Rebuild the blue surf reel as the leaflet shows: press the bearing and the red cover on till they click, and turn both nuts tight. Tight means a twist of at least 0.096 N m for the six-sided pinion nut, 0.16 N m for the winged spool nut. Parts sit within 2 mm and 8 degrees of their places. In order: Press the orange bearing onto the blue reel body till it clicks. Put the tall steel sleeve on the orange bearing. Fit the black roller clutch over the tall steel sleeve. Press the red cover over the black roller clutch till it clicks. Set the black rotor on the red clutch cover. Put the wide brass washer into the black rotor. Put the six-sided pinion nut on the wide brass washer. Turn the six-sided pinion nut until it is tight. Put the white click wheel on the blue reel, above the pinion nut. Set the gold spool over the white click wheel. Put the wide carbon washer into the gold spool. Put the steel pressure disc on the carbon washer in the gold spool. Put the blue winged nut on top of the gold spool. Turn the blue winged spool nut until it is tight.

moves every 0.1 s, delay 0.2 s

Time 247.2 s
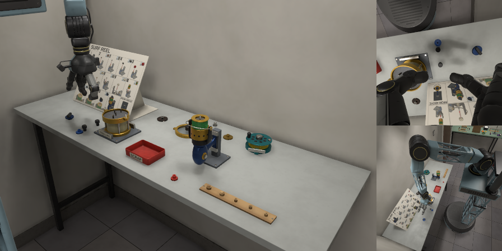C526 R387627567500600499431501572046t500464657i530625657m500533660r470624657e388443552

R460529529501489500500
R464524524501490500500
R472518519501493501500
R480514515501495501500
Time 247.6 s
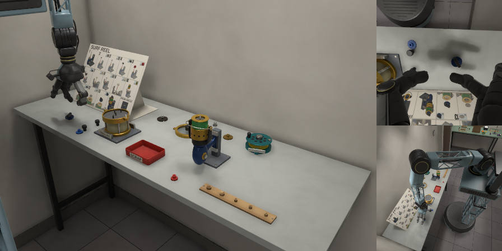C526 R370639579501600499420501560046t500464657i530625657m500533660r470624657e378457555

R487510510501496500500
R492505506
R496502502500499500500
hold
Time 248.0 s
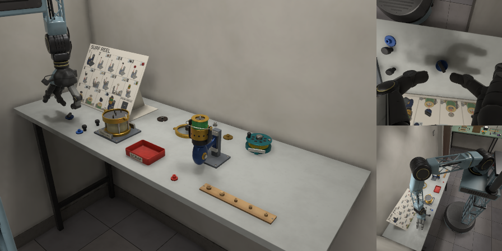C526 R363643583500600500417500555046t500464657i530625657m500533660r470624657e374463556

hold
hold
hold
hold
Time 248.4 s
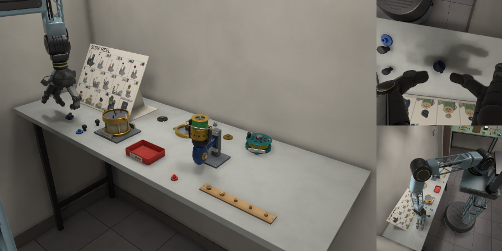C526 R363643584500600500417500555046t500464657i530625657m500533660r470624657e375463556

hold
hold
R500509500
R500518500
R500525500
